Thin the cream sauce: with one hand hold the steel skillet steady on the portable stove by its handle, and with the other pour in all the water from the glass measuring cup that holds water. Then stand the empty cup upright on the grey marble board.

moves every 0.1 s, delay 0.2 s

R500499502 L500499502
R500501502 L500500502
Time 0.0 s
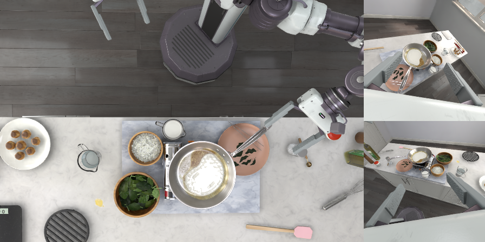C591 R463692311532554422411487455104e404677408 L569686237439552440424486564104e649688308

R500505502e500506500 L500504502e500505499
R500510502e500512500 L500510502e500511499
R500516502e500517500 L500516502e500517499
R500520501e500521500 L500520502e500521500
R501526502e499526500 L500526502e500525501
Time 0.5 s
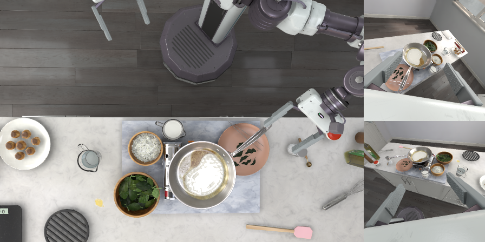C591 R463696311532554422411487455104e404680408 L569690238439552440424486564104e649692308

R501529502e499528500 L501528502e500528501
R500525502e499526500 L500525502e500526500
R500523502e500524500 L500522502e500523499
R500523502e500524500 L500523501e500524500
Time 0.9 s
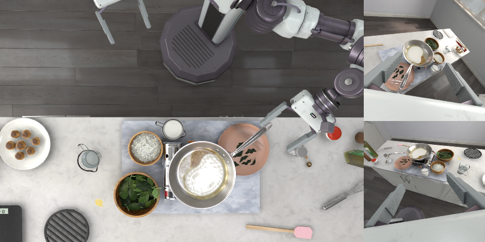C591 R464707311532554422411487455104e403691408 L569701238439552440424486564104e649702309

R500524502e500525500 L500524501e500524499
R500524501e500525500 L500524502e500525500
R500524501e500525500 L500523502e500524499
R500524502e500525500 L500523502e500525499
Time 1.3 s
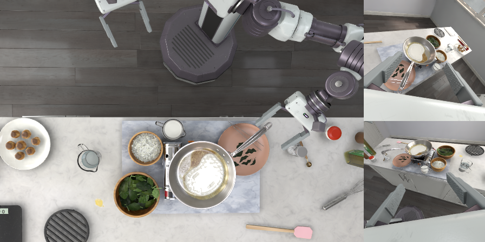C591 R463716311532554422411487455104e404700408 L569711237439552440424486564104e649711309

R500524502e500525500 L500523502e500524499
R500523502e500524500 L500523502e500524499
R500523502e500524500 L501523502e500524500
R500523502e500524500 L501523501e500524499
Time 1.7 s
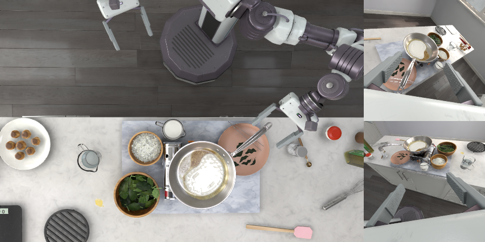C591 R463726311532554422411487455104e404710408 L569720238439552440424486564104e649721309

R500522502e500523500 L500521501e500522499
R500522501e500523499 L500522502e500522499
R500521501e500522499 L500520502e500521500
R501521501e500522500 L500521502e500522500
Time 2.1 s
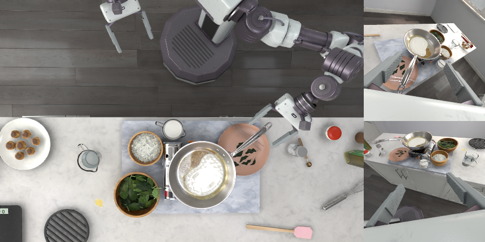C591 R463735311532554422411487455104e403719408 L569729238439552440424486564104e649730309

R501522502e500523500 L500522502e500523499
R500521502e500523500 L500521502e500523499
R500518502e500521500 L500517501e499520498
R500513502e501516500 L500512501e499514498
